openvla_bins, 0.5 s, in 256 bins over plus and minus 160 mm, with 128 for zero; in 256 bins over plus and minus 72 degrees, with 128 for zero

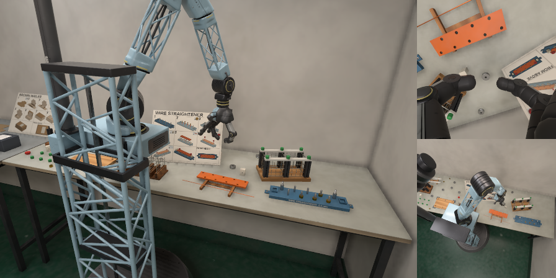R 67 7 1269, -1 93 36, -69 -26 67, 34, tips 0 -30 158, 30 124 157, 0 27 160, -30 125 157. Base. Camera 653, 2 -93 -36

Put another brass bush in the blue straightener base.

46 107 178 129 102 118 58 128 128 128 128 128 128 128 128 128 128 128 128 128 128 128
